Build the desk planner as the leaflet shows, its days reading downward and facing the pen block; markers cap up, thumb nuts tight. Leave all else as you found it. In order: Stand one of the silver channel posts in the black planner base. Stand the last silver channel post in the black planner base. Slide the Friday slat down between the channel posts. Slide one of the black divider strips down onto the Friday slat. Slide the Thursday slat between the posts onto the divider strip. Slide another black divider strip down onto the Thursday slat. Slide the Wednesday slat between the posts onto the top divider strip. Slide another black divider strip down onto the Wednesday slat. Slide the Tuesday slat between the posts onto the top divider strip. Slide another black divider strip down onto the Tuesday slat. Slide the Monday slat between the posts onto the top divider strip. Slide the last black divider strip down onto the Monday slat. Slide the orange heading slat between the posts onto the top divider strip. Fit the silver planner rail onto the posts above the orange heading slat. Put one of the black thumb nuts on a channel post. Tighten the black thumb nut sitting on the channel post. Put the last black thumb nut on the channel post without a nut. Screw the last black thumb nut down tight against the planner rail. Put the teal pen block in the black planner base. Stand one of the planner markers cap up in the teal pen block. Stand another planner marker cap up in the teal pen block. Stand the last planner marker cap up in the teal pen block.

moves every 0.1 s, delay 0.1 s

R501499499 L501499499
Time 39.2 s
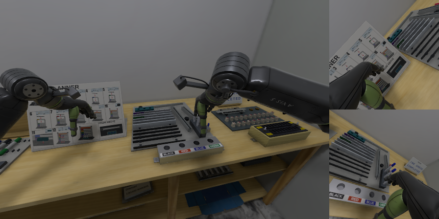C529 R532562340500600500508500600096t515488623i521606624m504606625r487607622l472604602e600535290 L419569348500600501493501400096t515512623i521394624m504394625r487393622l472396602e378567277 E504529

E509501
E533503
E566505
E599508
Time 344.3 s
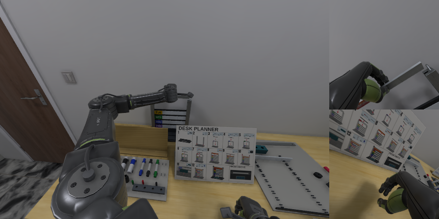C532 R573648292500600500546500589011t515534625i524560625m506560625r490540566l479539560e608585210 L513583430503579561494561421000t515460623i524447625m506447625r490457556l478459551e440559347 E552532

L500505499
L500504498
L502502498
L504501498
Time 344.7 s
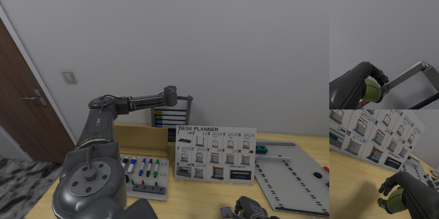C532 R573648292500600500546500589011t515534625i524560625m506560625r490540566l479539560e608585210 L513586430503579562495562422000t515460623i524447625m506447625r490457556l478459551e440560347 E552532

L503501498500500499500
L500501498500500498500
L498501499499500498500
L498500499497500498500
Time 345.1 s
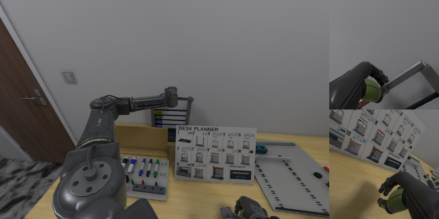C532 R573648292500600500546500589011t515534625i524560625m506560625r490540566l479539560e608585210 L514587429504579562496562421000t515460623i524447625m506447625r490457556l478459551e441560347 E552532

L498499501493500500500
L499499502488500501500t509454467i492528483l500500499
L500499503484500501500
L499499505482500502500
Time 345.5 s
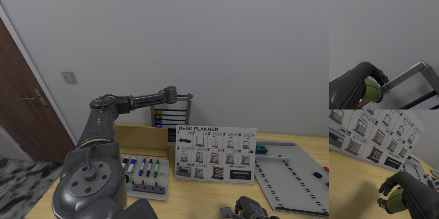C532 R573648292500600500546500589011t515534625i524560625m506560625r490540566l479539560e608585210 L514587430505585553496553415000t515460623i524447625m506447625r490457556l478458551e442560347 E552532

L499500505482500502500
L500500504483500501500
L500500501489500501500
hold
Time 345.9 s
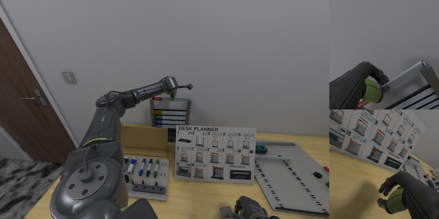C532 R573648292500600500546500589011t515534625i524560625m506560625r490540566l479539560e608585210 L514588432503596529495529404000t515460623i524447625m506447625r490457556l478459551e448558349 E552532

hold
hold
hold
hold
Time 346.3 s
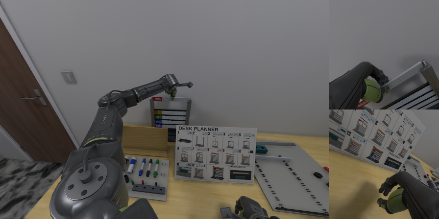C532 R573648292500600500546500589011t515534625i524560625m506560625r490540566l479539560e608585210 L514588431502597525495526403000t515460623i524447625m506447625r490457556l478459551e449557349 E552532

L500497499
hold
hold
L499498498
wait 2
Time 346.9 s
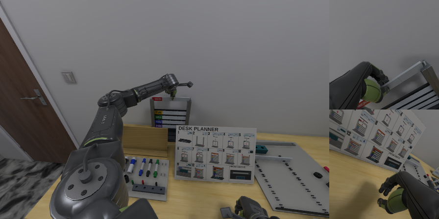C532 R573648292500600500546500589011t515534625i524560625m506560625r490540566l479539560e608585210 L513588432502597526495526403000t515460623i524447625m506447625r490457556l478459551e449557349 E552532

L500500500496501500500
L500502501491501500500
L501506501489500500500
Re500499501 L501512501489500501500e516497504
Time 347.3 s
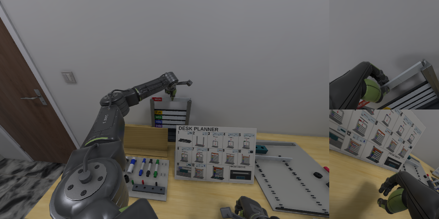C532 R573648292500600500546500589011t515534625i524560625m506560625r490540566l479539560e608585210 L513589432503598517494517402000t515460623i524447625m506447625r490457556l478459551e451557350 E552532

L500522500493500501500e510501502
L499528499
L499527498
L499519499
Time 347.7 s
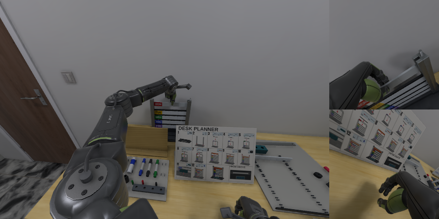C532 R573648292500600500546500589011t515534625i524560625m506560625r490540566l479539560e608585210 L513600432502600508494509401000t515460623i524447625m506447625r490457556l478459551e454558351 E552532

L499512498
L500507498
L500503498
hold
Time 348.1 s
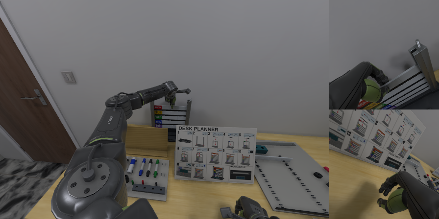C532 R573648292500600500546500589011t515534625i524560625m506560625r490540566l479539560e608585210 L513606433502600509494509401000t515460623i524447625m506447625r490457556l478459551e454560351 E552532

R500499499
hold
R500497499 Lt506463479i494522488m498520487
R500489499 Lt502486495i498508497m499507497
R500481499 Lt500501500i500499500m500499500
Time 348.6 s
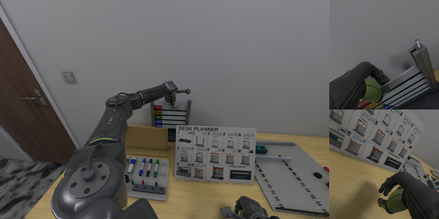C532 R573648292500600500546500589011t515534625i524560625m506560625r490540566l479539560e608585210 L513606433502600509494509401000t515460623i524447625m506447625r490457556l478459551e454560351 E552532

R500477498 Lt500503500i501497500m500497500
R500478498 Lt500504500i500495500m500495500
R500486499
L500497499t500502500i500497500r500500501l500500501
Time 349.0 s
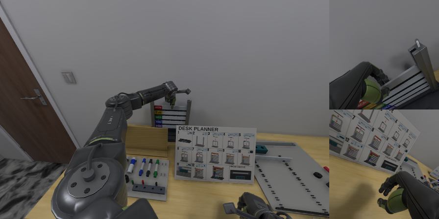C532 R573640292500600500546500589011t515534625i524560625m506560625r490540566l479539560e610580210 L513606433502600509494509401005t515464623i525444625m506443625r490457556l478459551e454560351 E552532

L500489498i500498500r500500503l501501503
L500480495r500501504l501503504
L499477483t500501501i499499500m500499500r500502507l500501504
R499499498 L498479469r500501504l500501503
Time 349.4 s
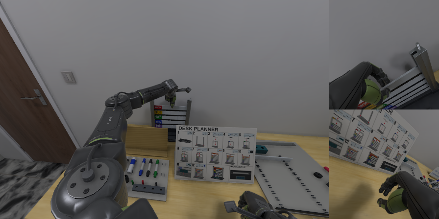C532 R573638292500600500546500589011t515534625i524560625m506560625r490540566l479539560e610580210 L514602432502600509494509401010t515466623i524441625m506441625r490458559l478460553e454559351 E552532

L503485455500501500500r500499503
L511494450499502500500r500500502l501500502
L529508457498504501500r500501503e505499503
L546519469497506501500l500500502
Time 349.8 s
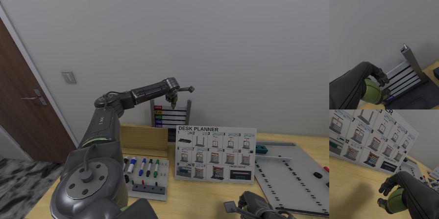C532 R573638292500600500546500589011t515534625i524560625m506560625r490540566l479539560e610580210 L516596415502600509493509401011t515467624i523440625m506440625r490458564l478461557e445558349 E552532

L555524476496507501500l500500502
L555525480496508501500
L550522482497507501500
L542518483498506501500
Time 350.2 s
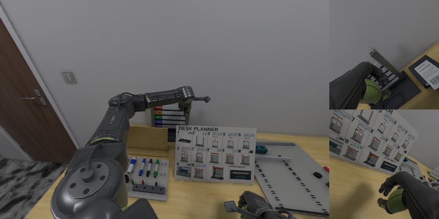C532 R573639292500600500546500589011t515534625i524560625m506560625r490540566l479539560e610580210 L537606404501600504483504402011t515467625i523440625m506440625r490460566l478461559e459560352 E552532

L530513487498504500500
L521508491499503500500
L510504495
hold
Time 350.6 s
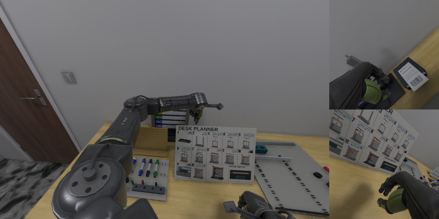C532 R572638292500600500546500589011t515534625i524560625m506560625r490540566l479539560e609580211 L551613399500600501476501403011t515467625i523440625m506440625r490460566l478461559e471563352 E552532

hold
L500498498
hold
hold
hold
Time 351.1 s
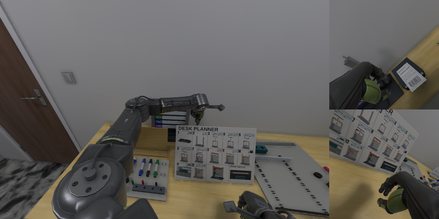C532 R573638292500600500546500589011t515534625i524560625m506560625r490540566l479539560e610580211 L552614399500600501476501403011t515467625i523440625m506440625r490460566l478461559e472564352 E552532

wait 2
B502498502
B508490506
B517480513
R504500498500500501500 B526470520
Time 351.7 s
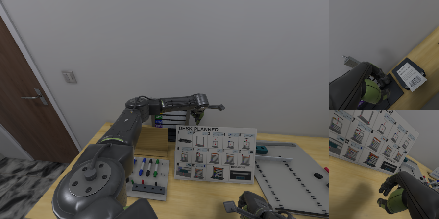C532 R573638292501600500546500589011t515534625i524560625m506560625r490540566l479539560e611580210 L553614399500600501476501403011t515467625i523440625m506440625r490460566l478461559e473564352 E552532

B534462525
B538456528
L501500500 B540454529
B539455529
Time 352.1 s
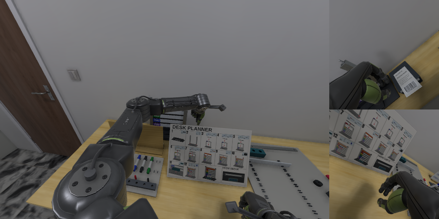C532 R574638292500600500546500589011t515534625i524560625m506560625r490540566l479539560e610580210 L554613398500600501475501403011t515467625i523440625m506440625r490460566l478461559e473564352 E552532

B537459528
B532464524
B525472519
L498498499 B516481512
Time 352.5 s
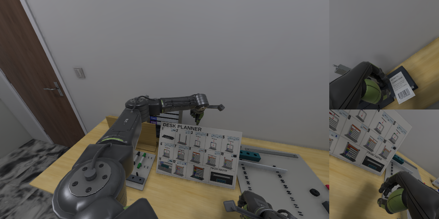C532 R572639292500600500546500589011t515534625i524560625m506560625r490540566l479539560e608580211 L552614399500600501476501403011t515467625i523440625m506440625r490460566l478461559e470564353 E552532

B507491506
B504493504
B508486509
B515474516
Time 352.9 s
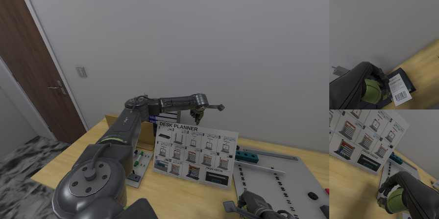C532 R572638292500600500546500589011t515534625i524560625m506560625r490540566l479539560e609580211 L552613399500600501476501403011t515467625i523440625m506440625r490460566l478461559e470563352 E552532

B522462522
B527454527
B530449530
B531448531
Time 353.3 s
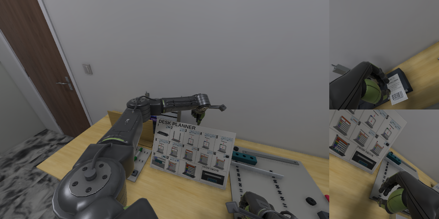C532 R574638291500600500546500589011t515534625i524560625m506560625r490540566l479539560e611580209 L554614398500600501475501403011t515467625i523440625m506440625r490460566l478461559e474564352 E552532

B530450530
B527456528
B522462523
B516473517
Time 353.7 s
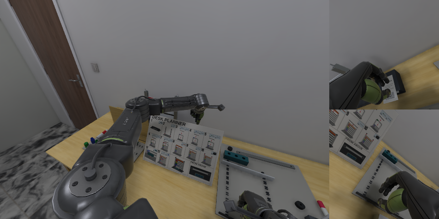C532 R572639293500600500546500589011t515534625i524560625m506560625r490540566l479539560e609580211 L552614399500600501476501403011t515467625i523440625m506440625r490460566l478461559e471564353 E552532

B509484509
hold
hold
hold
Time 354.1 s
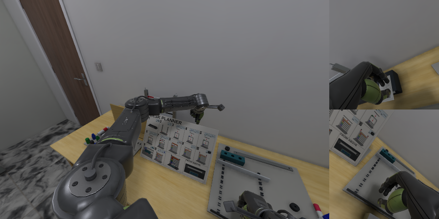C532 R571639292499600500546500589011t515534625i524560625m506560625r490540566l479539560e608580212 L551614399500600501476501403011t515467625i523440625m506440625r490460566l478461559e469564353 E552532

hold
hold
hold
hold
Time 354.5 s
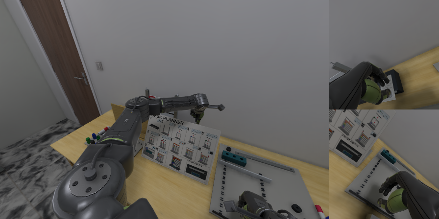C532 R573638292500600500546500589011t515534625i524560625m506560625r490540566l479539560e610580210 L553614399500600501476501403011t515467625i523440625m506440625r490460566l478461559e472564352 E552532

hold
hold
R499499499 E495501
E475507
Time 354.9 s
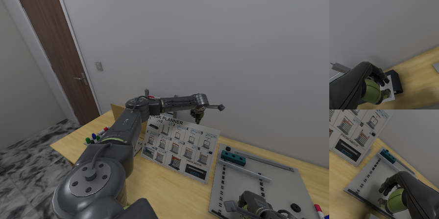C532 R572638292500600500546500589011t515534625i524560625m506560625r490540566l479539560e609580211 L552614399500600501476501403011t515467625i523440625m506440625r490460566l478461559e472564352 E552532

E444516
R501499498 E410527
E383535
E370539
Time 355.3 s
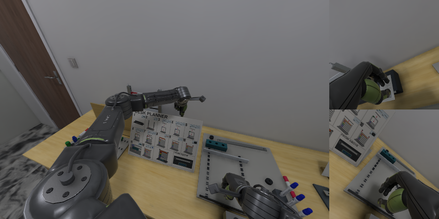C535 R559637305500600500528500596011t515534625i524560625m506560625r490540566l479539560e611579232 L518613406500600501495501400011t515467625i523440625m506440625r490460566l478461559e448562345 E541535

E372538
E390532
E422523
hold
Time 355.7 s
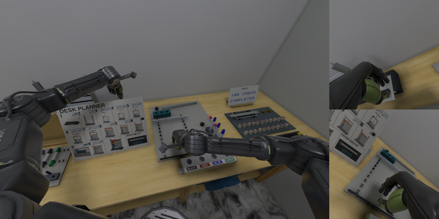C544 R510634326500600500474500597011t515534625i524560625m506560625r490540566l479539560e593575291 L424609392499600500547501412011t515467625i523440625m506440625r490460566l478461559e395559303 E510544

hold
hold
hold
hold
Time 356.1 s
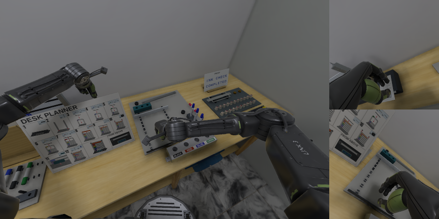C547 R496633327500600500460500592011t515534625i524560625m506560625r490540566l479539560e583574304 L401608379499600500560501420011t515467625i523440625m506440625r490460566l478461559e386558287 E501547

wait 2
R499508497
R498518496500501500500
R498522496
R498519496501501500500
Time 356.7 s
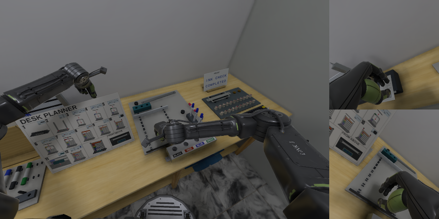C547 R495637327500600500460500592011t515534625i524560625m506560625r490540566l479539560e582577304 L400608379499600500560501420011t515467625i523440625m506440625r490460566l478461559e385558287 E501547

R499511496
R500503498
hold
R501499499
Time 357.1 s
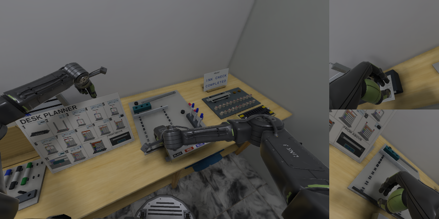C547 R494643326500600500461500592011t515534625i524560625m506560625r490540566l479539560e580581303 L400608379499600500560501420011t515467625i523440625m506440625r490460566l478461559e386558287 E501547

R501500499
R502505500
R502512500
R502518500e497506498
R502522500
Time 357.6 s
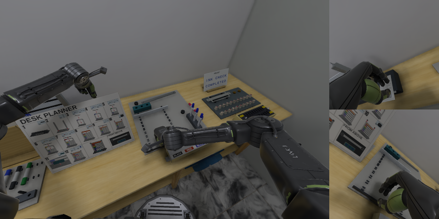C547 R495645326500600500461500592011t515534625i524560625m506560625r490540566l479539560e580583302 L400608379499600500560501420011t515467625i523440625m506440625r490460566l478461559e386558287 E501547

R501521500500500500500
R501517500
R501512499
R501509499500500500500
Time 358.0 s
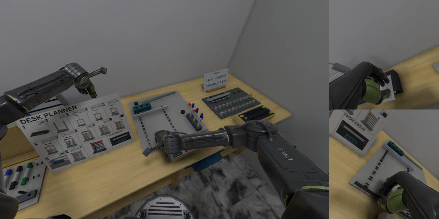C547 R495655326501600500461500592011t515534625i524560625m506560625r490540566l479539560e579587301 L400608379499600500560501420011t515467625i523440625m506440625r490460566l478461559e386558287 E501547

hold
hold
hold
hold
hold
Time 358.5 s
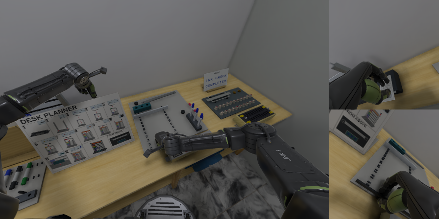C547 R495657326501600500461500592011t515534625i524560625m506560625r490540566l479539560e579588300 L400608379499600500560501420011t515467625i523440625m506440625r490460566l478461559e386558287 E501547

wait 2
Rt500506500i500495500m500496500
hold
Rt500506500i500494500m500496500
Rt500506500i500494500m500495500
Rt500501499i500499499
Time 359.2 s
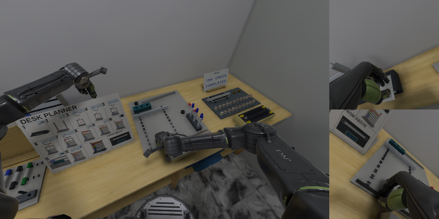C547 R495657326501600500461500592003t515538625i524556626m506556625r490540566l479539560e579588300 L400608379499600500560501420011t515467625i523440625m506440625r490460566l478461559e386558287 E501547

R501499499t501513496i498493497m500496498l500500499
Rt504534483i496484492m499487492r500501498l501501498
Rt508549467i494475487m498479485r500500497l501500497
Rt509552461i492472484m498476483r500500497l501501497
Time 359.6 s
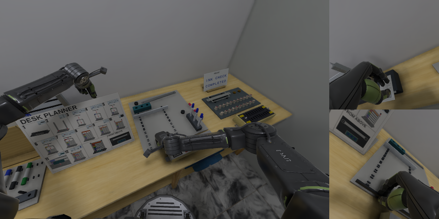C547 R495657326501600500461500592000t515540625i524554626m506555625r490540565l479539559e579588300 L400608379499600500560501420011t515467625i523440625m506440625r490460566l478461559e386558287 E501547

R501496499t509551462m498475483r500500497 L506498501
R501490499t510550463r500500497l500500498 L513497505500501500500
R501481499r500500497l500500498 L523496510500503500500
R501472499r500500497l500500498e502484507 L533496515500504500500
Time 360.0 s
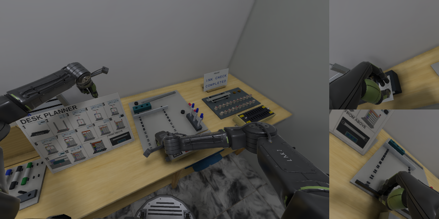C547 R495655327501600500461500592000t514541624i524554626m506555625r490540561l479540556e579587301 L403608380499600500559501420011t515467625i523440625m506440625r490460566l478461559e387558289 E501547

R510465501501502500500e508479507 L543495520500505500500
R524463504502505499500r500501497l500501498 L550494523500506500500
R540466507504508499500 L555498522500506500500
R551471510505511499500 L557505517501506500500e538503525
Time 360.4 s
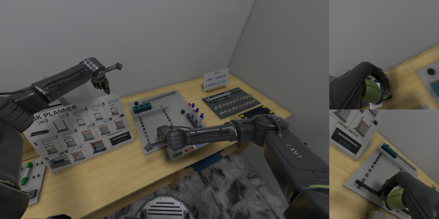C547 R500641327501600502465499594000t515541624i524554626m506555625r490540558l479540553e584579302 L420606389500600500553500415011t515467625i523440625m506440625r490460566l478461559e398558298 E501547

R557475511506512499500r500501499l500501499 L554517509501506500500e533506519
R557477511506512498500 L547528499500505500500
R557477512506513498500e537482477 L540539489500505500500
R556476512506513498500r499501499e536480475 L533545482501504500500
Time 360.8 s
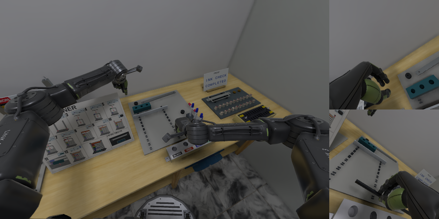C547 R523630333504599510481491598000t515541624i524554626m506555625r490542557l478541552e601572294 L442614394500600500546500411011t515467625i523440625m506440625r490460566l478461559e411561306 E501547

R556477511506512498500e533482472 L526545479501503500500
R556477512506512498500e532485469 L522541480500503499500
R557476512506513498500e527486469 L517532483
R557476512506513498500e524486469 L512523488500501500500
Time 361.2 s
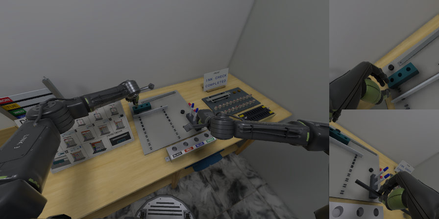C547 R548620339509598518500482598000t515541624i524554626m506555625r490542556l478542551e616564282 L455633386500600500541500409011t515467625i523440625m506440625r490460566l478461559e414571306 E501547

R556477512506512498500e521487469 L507513493
R555477512507512498500e517488471 L502505496
R555477512507513499500
R555477512506513499500
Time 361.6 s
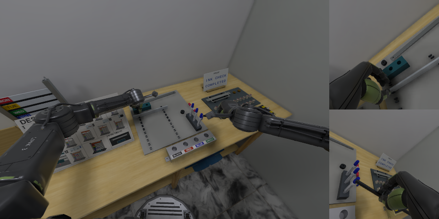C547 R573610345515596525518473595000t515541624i524554626m506555625r490542556l478542551e626558268 L459641383500600500540500408011t515467625i523440625m506440625r490460566l478461559e415575306 E501547

R556476512506512498500
R556476512506512498500
R555476512507513498500
R555476512507513498500
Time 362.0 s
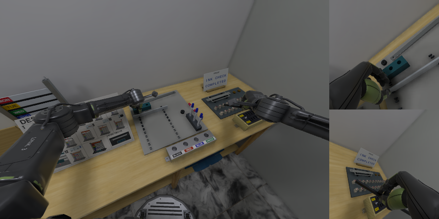C547 R599600351522593530534464587000t515541624i524554626m506555625r490542556l478542551e630555257 L459640383500600500540500408011t515467625i523440625m506440625r490460566l478461559e415575306 E501547

R555476512506512498500
R555476512506512498500
R556476512507513499500
R556476511507513499500e500495503
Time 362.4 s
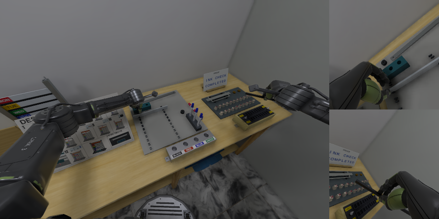C547 R624590357530589534549455575000t515541624i524554626m506555625r490542556l478542551e632554253 L459640383500600500540500408011t515467625i523440625m506440625r490460566l478461559e415574306 E501547

R552477511506512498500m498474482r500501500l500500499e499496506
R545479510506510498500e498498509
R536484508504508498500e498499509
R525487505503506498500e498498509
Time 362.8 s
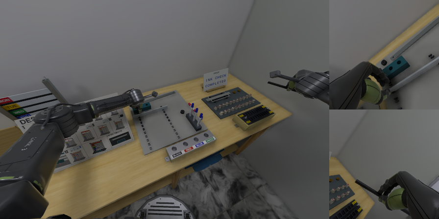C547 R647581362537586535560449561000t515541624i524554626m506554625r490543556l478542551e631553254 L458641383500600500540500408011t515467625i523440625m506440625r490460566l478461559e415575306 E501547

R513492502502504499500
R505495500
hold
hold
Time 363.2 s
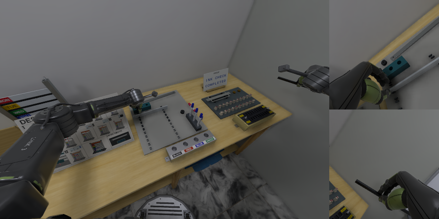C547 R655578363541584535563446556000t515541624i524554626m506554625r490543556l478542551e631552256 L458640383500600500540500408011t515467625i523440625m506440625r490460566l478461559e415574306 E501547

R498499499
hold
hold
R497499499 L498500499
